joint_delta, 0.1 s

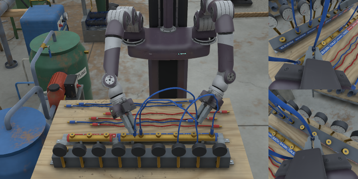R joints 7 57 4 76 73 31 -109, 676 -150 145, 52 44 -73, 65 -76 1, 11. L joints 8 39 30 89 105 39 -152, 575 125 119, 54 -54 -65, -72 -70 -1, 11. Torso joints 729. Base. Camera 1736 -16 1084, -82 -9 -57, -7 100 -5

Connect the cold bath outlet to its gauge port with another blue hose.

R486545501450541496491489 L495532524466548525461489 B500500500
